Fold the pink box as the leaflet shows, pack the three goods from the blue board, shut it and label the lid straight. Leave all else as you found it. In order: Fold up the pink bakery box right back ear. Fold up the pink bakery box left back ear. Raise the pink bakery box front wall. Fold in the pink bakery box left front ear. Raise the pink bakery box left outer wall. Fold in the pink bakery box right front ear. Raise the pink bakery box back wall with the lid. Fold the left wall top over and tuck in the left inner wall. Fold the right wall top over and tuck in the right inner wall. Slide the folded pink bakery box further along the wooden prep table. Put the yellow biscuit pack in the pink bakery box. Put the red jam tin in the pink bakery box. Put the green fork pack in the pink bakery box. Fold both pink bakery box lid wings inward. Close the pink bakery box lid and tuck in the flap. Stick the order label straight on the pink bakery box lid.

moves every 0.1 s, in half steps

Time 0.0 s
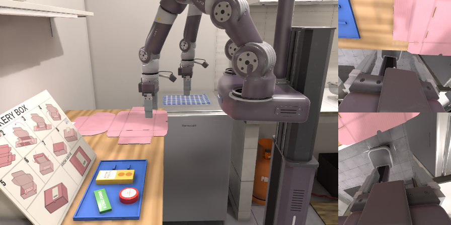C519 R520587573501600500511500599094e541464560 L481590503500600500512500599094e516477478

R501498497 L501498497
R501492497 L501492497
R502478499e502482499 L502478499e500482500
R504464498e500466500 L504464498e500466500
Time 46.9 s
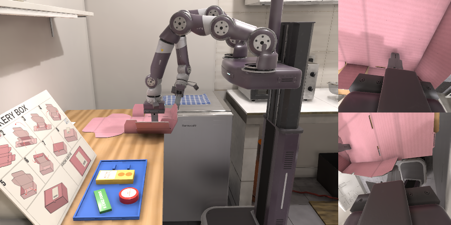C519 R504617598481588456501545590000e517498625 L480622541500600500600500498000e512504532

R449472480514498497500
R453472468512498496500
R462476457512496494500
R470480449510498494500
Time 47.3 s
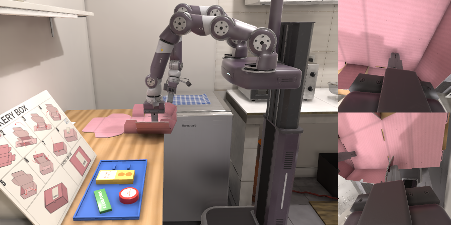C519 R496612592484592464500537593000e515491613 L480622541500600500600500498000e512504532

R482488441510498494500
R492494438508498496500
R506502438506498494500
R518508443504498494500
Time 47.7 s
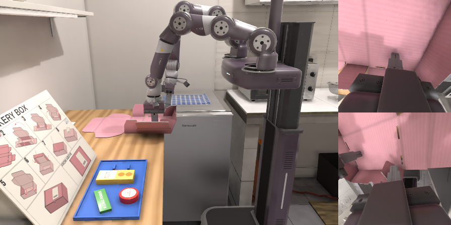C519 R495612578489595470501530595000e515489600 L480622541500600500600500498000e512504532

R524512457
R521510471
R513506486
R506502494500500500500
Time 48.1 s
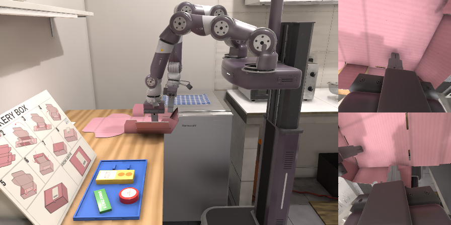C519 R498613573489595471500529596000e516490593 L480622541500600500600500498000e512504532

R502500500
R498498504
R481490523498500504500
R462478545498502508500
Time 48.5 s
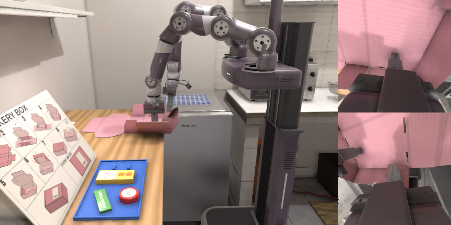C519 R495612576488595470500530595000e515490595 L480622541500600500600500498000e512504532

R458466564499504522500
R465460571505504534500
R488456562519498541500
R510454546530492541500
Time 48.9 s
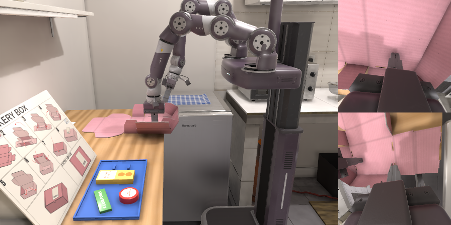C519 R490604589466591476494523597000e523485605 L480622541500600500600500498000e512504532

R525456533539490537500
R525458529541486532521e585478479 Le498508500
R505472514538472507500e547478484
R482484493533460481540
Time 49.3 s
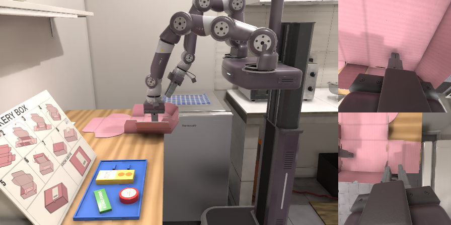C519 R493597594455589492476496597035e538480602 L480622541500600500600500498000e512504532

R467490481527450465521
R465490479525446461518
R459492480521444469500
R447496478517438475512
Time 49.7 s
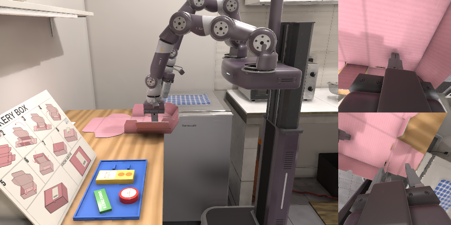C519 R485595590480598496439491579070e531478599 L480622541500600500600500498000e512504532

R439500480515436483500
R433504482512434488513
R431504481510434492500
R429506479508436494508
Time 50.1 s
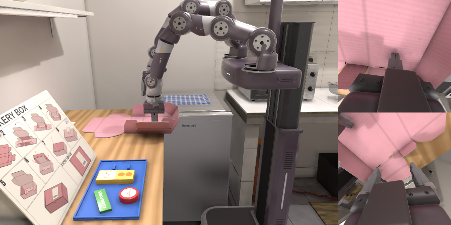C519 R470596586491600498409493541091e522486596 L480622541500600500600500498000e512504532

R429514481508444496500
R432522486506454496500
R448528492502472498500
R466530497500490502500
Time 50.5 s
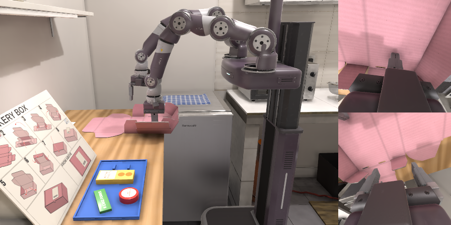C519 R459600583495600499401495515091e514498595 L480622541500600500600500498000e512504532

R484520499
hold
hold
hold
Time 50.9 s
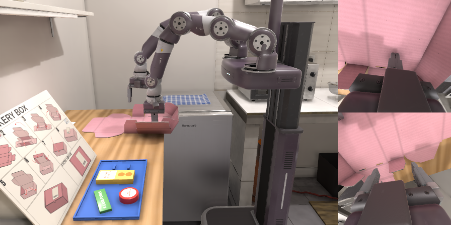C519 R457603583493600499401494514091e513501595 L480622541500600500600500498000e512504532

hold
R500500500
R496518500 L504514498
R492548498504500500500
R492566498 L504516498
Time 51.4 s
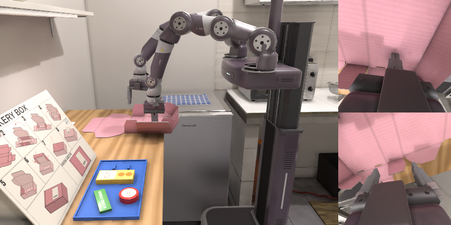C519 R456607583494600500401494514091e512505594 L480622541500600500600500498000e512504532

R496564498
R498552498
R500540498
R504524500
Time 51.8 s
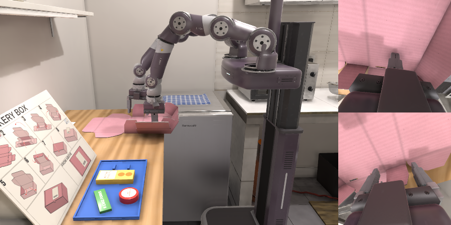C519 R455618583494600501401494514091e510515593 L480622541500600500600500498000e512504532

R512510500
R518492499
R518474499500502500500
R518462499500502498500
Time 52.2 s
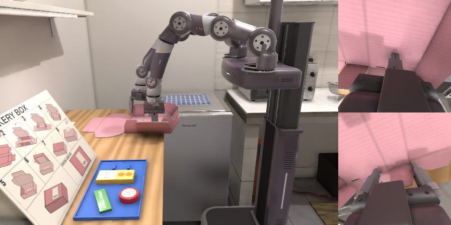C519 R458619583493600500401493514091e511512593 L480622541500600500600500498000e512504532

R522456497500502494500
R532458495500504492500
R542460496500504490500
R550466494498504490500 L502516498
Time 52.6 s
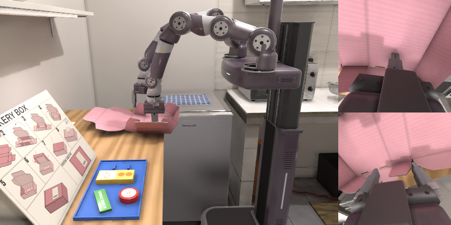C519 R464609582497600501401497517092e513503593 L481622541500600500600500497000e512504532

R554474492498504490500
R554484490498504492500
R550492492
R548504496
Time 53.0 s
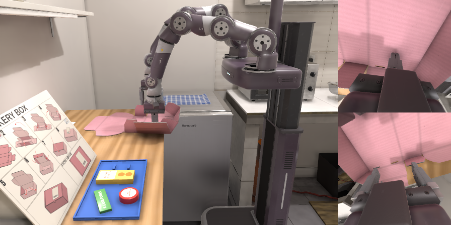C519 R475605581501600499402501519091e518495592 L481622541500600500600500497000e512504532

R546510498
R540512499500500490500
R532508501499498480500
R526506501495498472500
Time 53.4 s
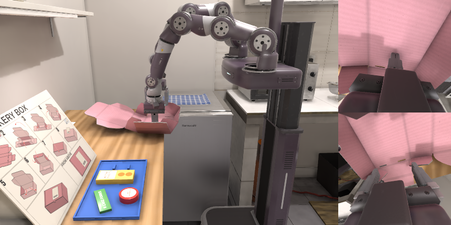C519 R481605581502600499402502519092e520492592 L481622541500600500600500497000e512504533

R522504501495498468500
R520504505497492472500
R516508511499482480500
R509510514498474488503
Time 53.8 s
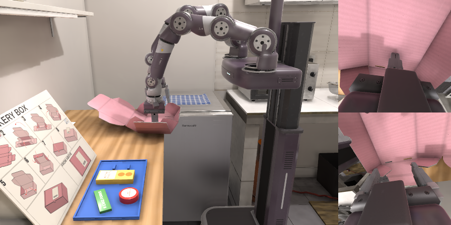C519 R484603581517598498402517512091e517494593 L481622541500600500600500497000e512504532

R509510514500470492500
R508512512500474492500
hold
hold
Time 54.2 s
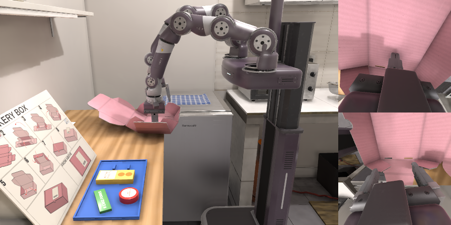C519 R485603583519598500402519495094e517494594 L481622541500600500600500497000e512504532

hold
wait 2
R482490499502506502500
R456474498504512508500
R432482497503518516500
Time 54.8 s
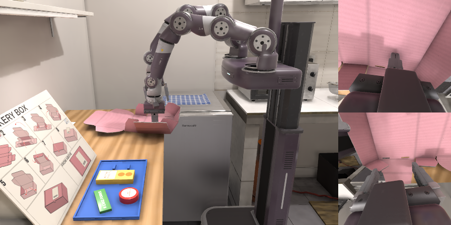C519 R482602583516599500401516498094e517493594 L481622541500600500600500497000e512504532

R422502499501522522500
R424512499501522524500
R430512499501520524497
R444508500501516520500
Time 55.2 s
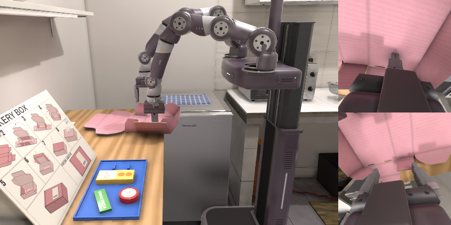C519 R466602583500600500401500514091e515497594 L481622541500600500600500497000e512504532

R460504501501512516500
R478502499
hold
R498500498
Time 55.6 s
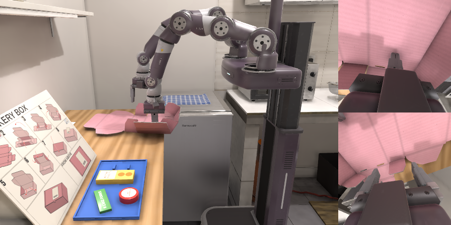C519 R460603583493600501402493519091e514499594 L481622541500600500600500497000e512504532

hold
hold
hold
R498500498
hold
R498500498
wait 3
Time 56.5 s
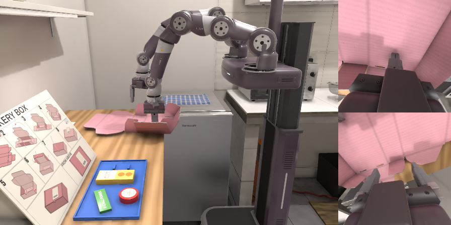C519 R460603583493600501402493519091e514499593 L481622541500600500600500497000e512504532

R498528510500502500500
R497556518
R497564516
R498554506
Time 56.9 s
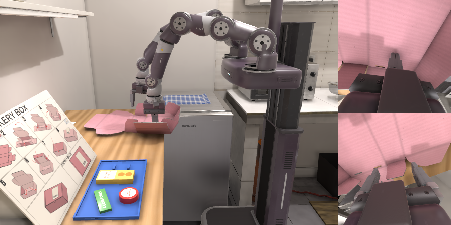C519 R459612586494600501402494520091e512506595 L481622541500600500600500497000e512504532

R500542500
R502530500
R508516498
R516502499
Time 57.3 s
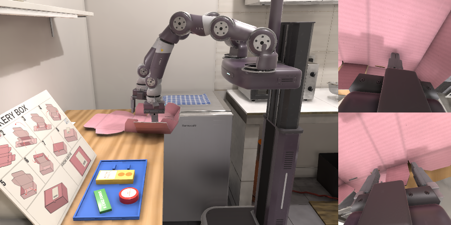C519 R460619586494600501402493520091e511512595 L481622541500600500600500497000e512504532

R518484497
R518470497500502498500
R522462495500502494500
R528462495500504492500
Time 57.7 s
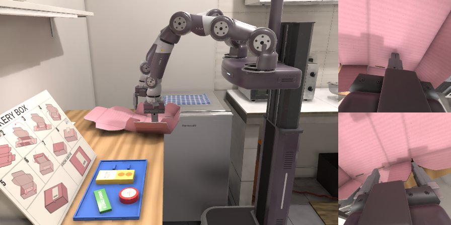C519 R464614585494600501402494521091e513505594 L480622541500600500600500497000e512504532

R536464491498504492500
R542468488498504492500
R549474486498504492500
R553482484498504492500
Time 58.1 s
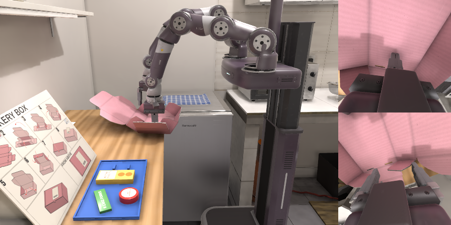C519 R471606583499600500403499524091e516497593 L481622541500600500600500497000e512504532

R555492484498502492500
R549498486
R544506492
R540510495
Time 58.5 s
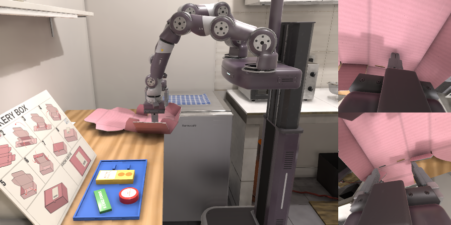C519 R482606581501600499403501525091e520492592 L481622541500600500600500497000e512504532

R530506499498500488500
R520498499495498478500
R512492498493498474500
R512490498493496476500
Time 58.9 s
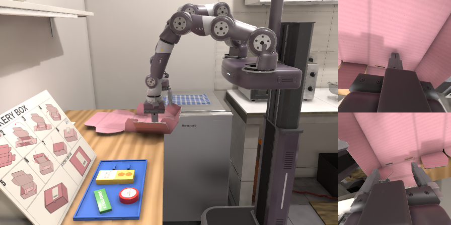C519 R487606581513599497404514524091e519493593 L481622541500600500600500497000e512504532

R510494504497486484500
R506498508498476494503
R504498510500472498500
R504498510500474500500
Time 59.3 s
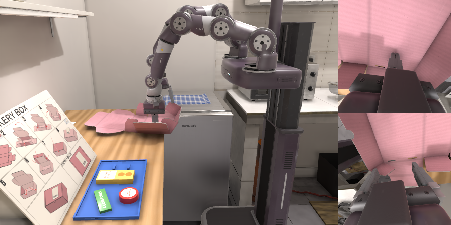C519 R489605582521598498403521510094e518494593 L481622541500600500600500497000e512504532

R502500506500484500500
R500500502
hold
hold
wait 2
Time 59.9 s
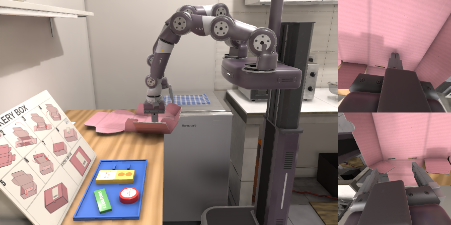C519 R489605583521598499402521503094e518494594 L481622541500600500600500497000e512504532

R476478499502504506500
R450462502503510514500
R426476503503516520500
R412502505503518524500
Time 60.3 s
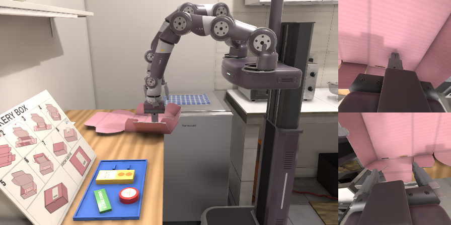C519 R480600584512599499401512510094e518492594 L481622541500600500600500497000e512504532

R412514505503518526500
R422512505503516524497
R438508504503512518500
R456506500501508514500
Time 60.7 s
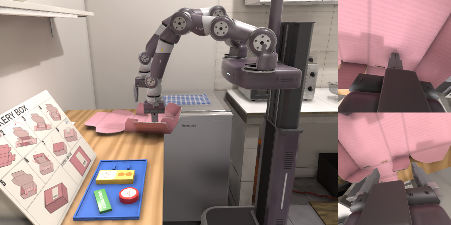C519 R465602585498600501402498520091e515498594 L481622541500600500600500497000e512504532

R476504499502506510500
R492502500
hold
hold
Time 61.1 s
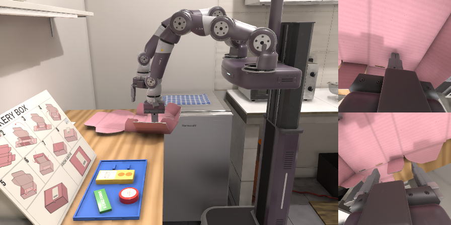C519 R461603585493600502403493523091e514499594 L481622541500600500600500497000e512504532

R496528500
R490556500
R492562500
R496552500
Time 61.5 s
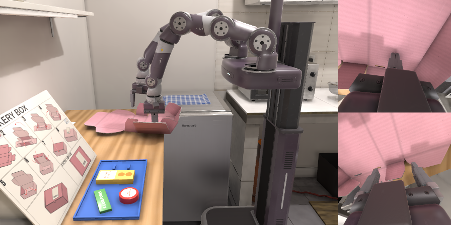C519 R459612585493600502403493523091e512506594 L481622541500600500600500497000e512504532

R500540500
R502530498
R508516498
R516504497500500500500
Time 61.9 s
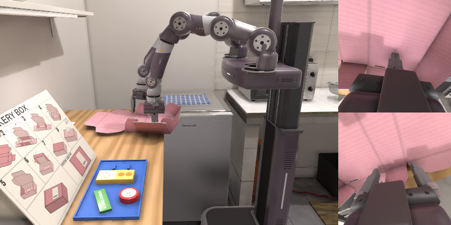C519 R460618585493600502403493523091e511511594 L481622541500600500600500497000e512504532

R518484497500500498500
R520470497500502496500
R520462497498502496500
R526462495498504494500
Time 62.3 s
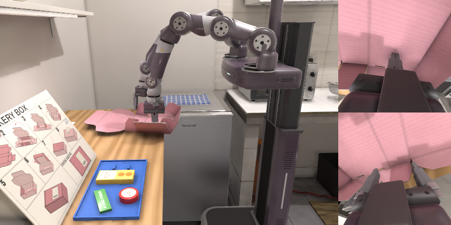C519 R464613584495600501403495524091e513505594 L481622541500600500600500497000e512504532

R534464491498504492500
R540468489498504492500
R548474490498504492500
R552482488498504490500
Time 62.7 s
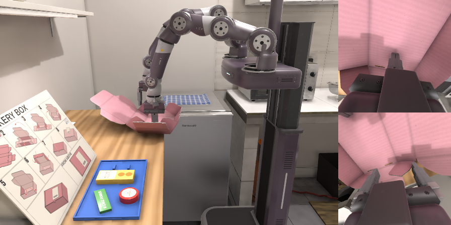C519 R471607583498600500404498527092e516497593 L481622541501600500600499497000e512504532

R556492488
R556502490
R554512492
R548518496
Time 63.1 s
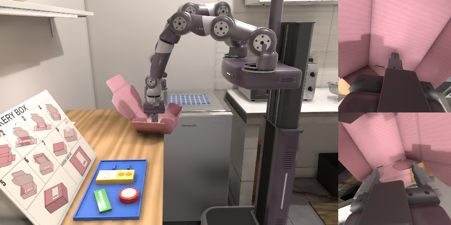C519 R481604581499600500404499528091e521491592 L480622541500600500600500497000e512504532

R538516497497500484500
R528510499493498474500
R518504501491498468500
R516502501493496470500
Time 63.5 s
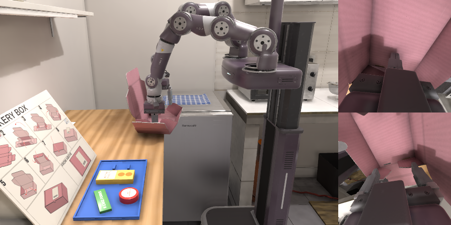C519 R487604581511599497404511526091e520491593 L480622541500600500600500497000e512504532

R512504504495488478500
R508506510498476488503
R506508512500472494500
R506510510500472496500
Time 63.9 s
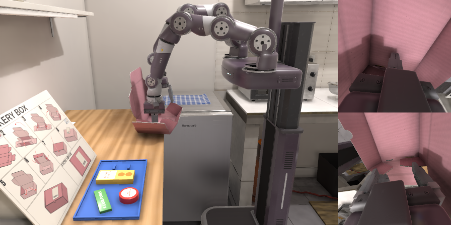C519 R488604582519598497403519516094e518493594 L480622541500600500600500497000e512504532

R506510506498480494500
hold
R502508500500498496500
hold
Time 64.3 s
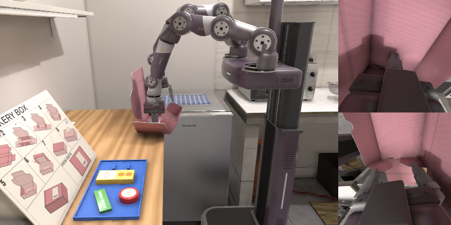C519 R489604583519598499402519505093e518493594 L480622541500600500600500497000e512504532

hold
hold
R510510498500502506500
R518514497501506514500
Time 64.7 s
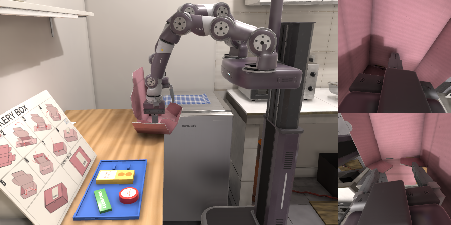C519 R489604583517599499402517506094e519492594 L480622541500600500600500497000e512504532

R516514499501504514500
R508514498502502508500
R498518498500502504500
R490520498500504504485
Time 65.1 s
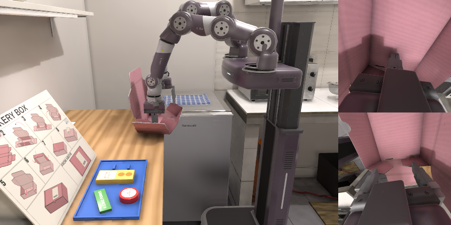C519 R490604583509600499401509508093e521489593 L480622541500600500600500497000e512504532

R484524499500508504500
R484528499500508504471
R484528501502506508500
R484524501501504514484
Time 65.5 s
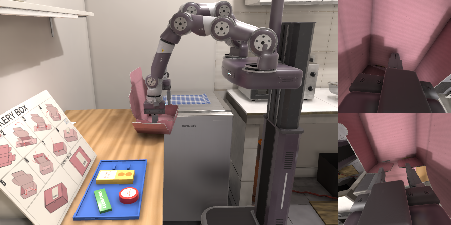C519 R487606583504600500401504513046e521491593 L480622541499600500600501497000e512504533

R488526502502502510500
R494516502500500504500
hold
hold
